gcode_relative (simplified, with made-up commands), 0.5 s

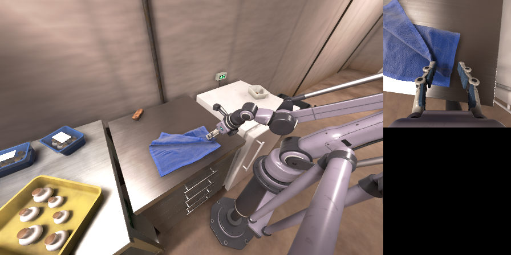R 299 36 64, 52 -3 -85, -6 -100 0, 52. Camera 59 422 521, 52 -51 -69, -70 -72 0

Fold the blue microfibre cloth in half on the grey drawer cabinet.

G91 G1 X72.6 Y53.8 Z28.9 A1.1 B12.9 C-2.4 S51.6
